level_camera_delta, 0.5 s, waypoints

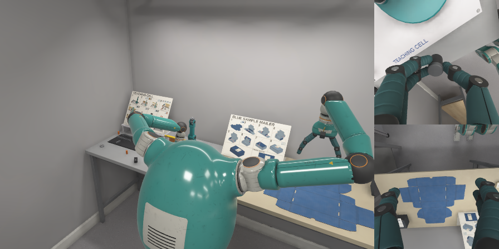R 549 538 945, -1 100 0, -87 -1 49, 126, tips 0 -75 146, 12 74 147, -12 74 147. L -57 890 1460, -11 99 -5, 41 0 -91, 16, tips 0 17 145, 12 -15 146, -12 -17 147. Base. Camera 985, 0 40 92, 100 -1 0

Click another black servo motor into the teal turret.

R500500499500500499500i500500500m500500500 L585489469500543500485t500480491i500514494m500518493 B500500500
